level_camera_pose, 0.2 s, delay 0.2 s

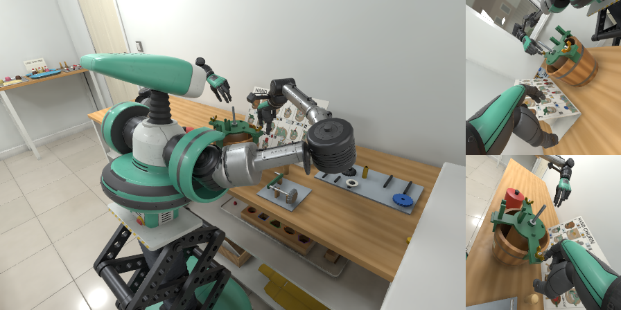R 86 444 915, -2 100 3, -31 -3 95, 27, tips 15 20 124, 14 80 126, 7 43 74, -10 40 66, -22 39 60. L -84 445 1299, 37 93 -3, -50 23 83, 76, tips 16 -1 124, 24 -93 126, 6 -92 125, -10 -40 66, -21 -39 60. Base. Camera 669, -5 52 86, 100 9 0
R521611479498600503469497595027t500500500i500500500m500500500r500500500l500500500 L479611575537593497450523583076t500500500i500500500m500500500r500500500l500500500 B500500500

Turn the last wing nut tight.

R517611476497600502459497591022i502490499 L479611575537593497449523583076
